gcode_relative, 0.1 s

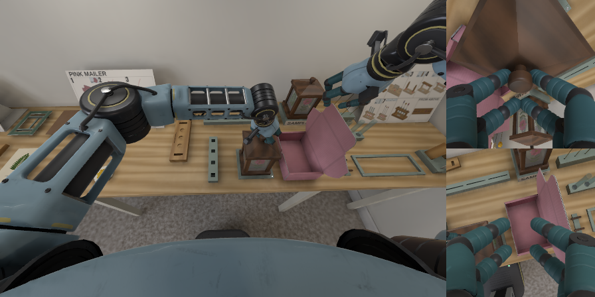R 458 -332 1211, 45 -11 -88, -24 -97 0, 22, tips 19 -19 131, 19 19 131, -19 19 131, -19 -19 131. L 469 -178 1040, 27 -31 -91, 76 66 0, 18, tips 18 16 131, 19 -18 131, -19 -7 127, -19 7 127. Base. Head -2 57. Camera 124 -5 1482, 54 -2 -84, -3 -100 0

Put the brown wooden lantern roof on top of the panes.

T1 G91 G1 X0.0 Y0.0 Z0.0 A0.0 B0.0 C0.0 S21.5
T2 G91 G1 X0.2 Y0.5 Z-4.2 A0.0 B0.0 C0.0 S2.6
